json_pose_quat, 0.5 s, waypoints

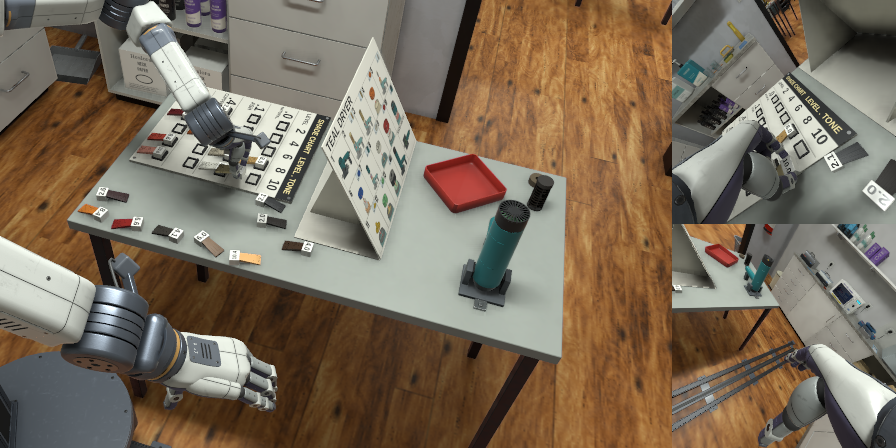R 418 -451 1087, 0 0 -100, 100 0 0, 96, tips 15 -12 123, 21 106 124, 4 106 125, -13 107 122, -28 104 102. L 553 198 876, 0 0 -100, -54 -84 1, 11, tips 15 -29 124, 15 -65 125, 6 -45 63, -10 -41 57, -22 -42 52. Base. Camera 388 -856 1827, 25 64 -72, 96 -27 9
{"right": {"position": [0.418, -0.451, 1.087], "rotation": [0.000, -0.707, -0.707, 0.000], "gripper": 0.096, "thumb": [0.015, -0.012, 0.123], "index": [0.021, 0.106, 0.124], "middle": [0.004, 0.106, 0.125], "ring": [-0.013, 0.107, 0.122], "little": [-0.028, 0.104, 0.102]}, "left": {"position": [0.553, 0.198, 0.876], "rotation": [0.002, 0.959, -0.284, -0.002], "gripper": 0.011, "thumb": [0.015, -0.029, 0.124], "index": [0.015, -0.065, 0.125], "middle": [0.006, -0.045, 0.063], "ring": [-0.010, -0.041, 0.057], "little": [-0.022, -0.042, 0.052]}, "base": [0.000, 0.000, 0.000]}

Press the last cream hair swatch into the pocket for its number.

{"left": {"position": [0.588, 0.226, 0.849], "rotation": [-0.001, 0.963, -0.269, 0.001], "gripper": 0.000, "thumb": [0.016, -0.041, 0.121], "index": [0.016, -0.052, 0.121], "middle": [0.006, -0.044, 0.063], "ring": [-0.010, -0.042, 0.057], "little": [-0.021, -0.041, 0.052]}}
